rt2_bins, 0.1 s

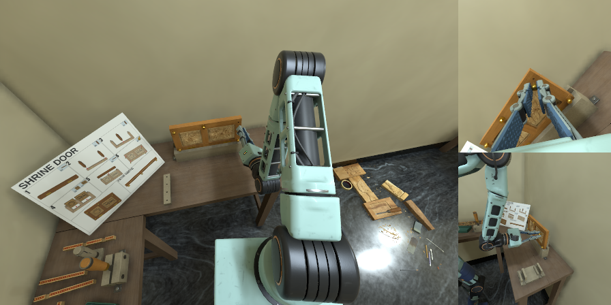R 551 59 204, 97 23 -11, 11 -75 -65, 12. Base. Camera -6 132 795, 60 -2 -80, -3 -100 0

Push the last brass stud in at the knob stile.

0 128 128 128 128 127 128 255 128 128 128
